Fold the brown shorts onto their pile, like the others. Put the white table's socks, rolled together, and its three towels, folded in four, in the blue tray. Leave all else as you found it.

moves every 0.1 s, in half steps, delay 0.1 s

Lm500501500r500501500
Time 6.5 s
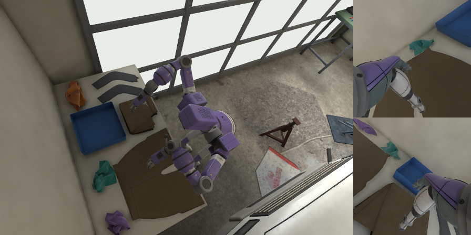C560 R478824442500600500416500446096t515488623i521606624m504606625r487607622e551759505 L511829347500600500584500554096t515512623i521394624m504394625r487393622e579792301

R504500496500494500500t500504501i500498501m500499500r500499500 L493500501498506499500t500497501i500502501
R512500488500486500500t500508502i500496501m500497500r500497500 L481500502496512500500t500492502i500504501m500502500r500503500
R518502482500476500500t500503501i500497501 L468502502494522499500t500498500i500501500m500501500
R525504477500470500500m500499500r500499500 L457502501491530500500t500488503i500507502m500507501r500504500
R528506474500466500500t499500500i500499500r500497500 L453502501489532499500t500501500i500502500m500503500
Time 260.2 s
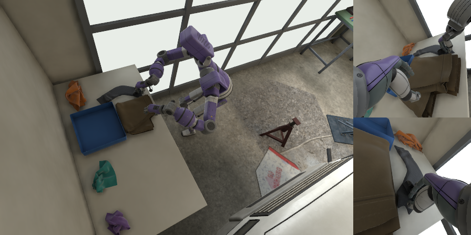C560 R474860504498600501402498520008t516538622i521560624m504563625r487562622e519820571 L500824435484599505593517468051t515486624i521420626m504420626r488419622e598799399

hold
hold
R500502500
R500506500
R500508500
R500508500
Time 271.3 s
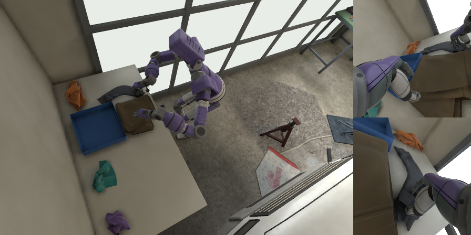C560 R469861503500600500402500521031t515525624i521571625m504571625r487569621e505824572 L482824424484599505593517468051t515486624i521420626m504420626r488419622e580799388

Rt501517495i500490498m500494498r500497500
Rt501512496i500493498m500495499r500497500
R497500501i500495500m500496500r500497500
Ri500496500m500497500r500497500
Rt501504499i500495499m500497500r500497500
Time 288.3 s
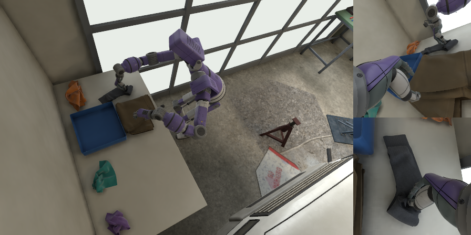C560 R441858508558581490421559514000t516543623i522557625m503555624r487552622e496805551 L482824424484599505593517468051t515486624i521420626m504420626r488419622e580799388

R497500501501500503500t501509496i499492497m501498499r500502500
R497498501t500499499i499498499m501502500r500506500
R497498501501500503500t499492501i499502500m500504501r500508500
R499496502501500503500t499488502i500507501m500508501r500509500
R500492500500500504500i500505501m500504501r500505500
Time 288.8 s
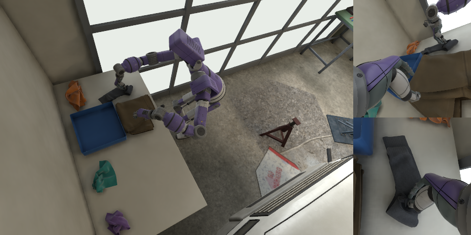C560 R440858509556582491419557515005t515538623i521558625m504559625r487558622e496805551 L482824424484599505593517468051t515486624i521420626m504420626r488419622e580799388

R500488500502500510500t500491500i500507500m500506500r500507500
R500484500503500517500t500498500i500502500m500501500r500502500e500506536
R503476499505500522500t500495500i500505500m500505500r500506500
R504470500505500527500t500498500i500502500m500503500r500503500
R507472499506500529500t500496500i500504500m500505500r500504500
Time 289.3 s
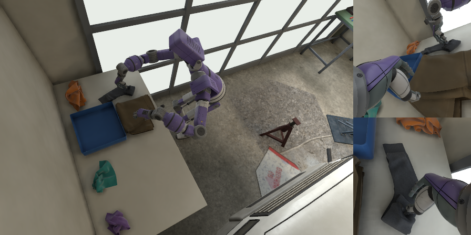C560 R440854508544589493412545516024t515527624i521566626m504566625r487567622e496807558 L482824424484599505593517468051t515486624i521420626m504420626r488419622e580799388

R510480498506500529500t500498500i500502500m500502500
R515486496506500529500t500497500i500503500m500503500r500503500
R518488495506500529500
R522490495506500529500t501498500i500502500m500502500r500502500
R525492495506498529500t501498500i500502500m500502500r500502500
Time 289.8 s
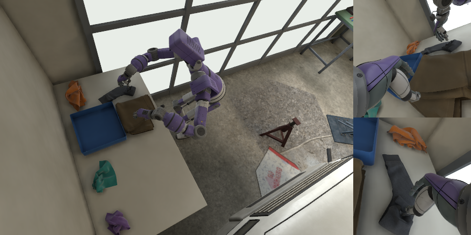C560 R442849508518598497403518517032t514524624i521570625m504571625r487571622e497810568 L482824424484599505593517468051t515486624i521420626m504420626r488419622e580799388

R525494495506498529500
R524498492506500529500
R523500494506500529500t500499500
R522506495506500529500i500501500e507510512
R522510495506500529500
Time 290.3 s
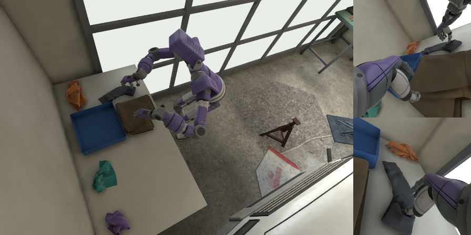C560 R448849507487599503402487517035t515522624i521572626m504572625r487573622e500815573 L482824424484599505593517468051t515486624i521420626m504420626r488419622e580799388

R520512496506500529500t500499500m500501500r500501500
R520518496506500529500
R521522497506500529500
R518518495505500522500
R512514495502500514500
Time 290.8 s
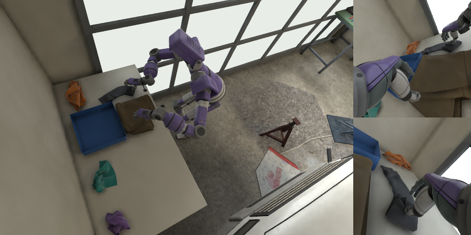C560 R452853506463593507409462516037t515521624i521573626m504573625r487574622e503820574 L482824424484599505593517468051t515486624i521420626m504420626r488419622e580799388

R504506497501500507500
R502502501
hold
hold
R505500498499500493500t500498500i500501500m500501500r500501500
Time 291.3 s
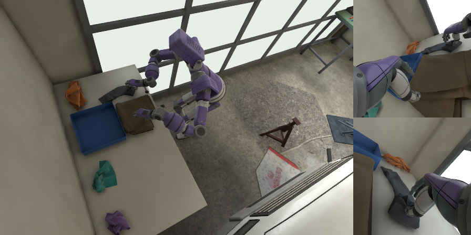C560 R453853506460591507410459516037t515521624i521573626m504573625r487574622e503821574 L482824424484599505593517468051t515486624i521420626m504420626r488419622e580799388

R511500496496502485500t500497500i500503500m500503500r500503500
R516500495495502478500t500496500i500504500m500503500r500503500
R515500496494502472500t500498500i500502500e495492497
R511508496493502474500t500497500i500502500m500502500r500502500
R503520499495504478500i500502500m500502500r500502500
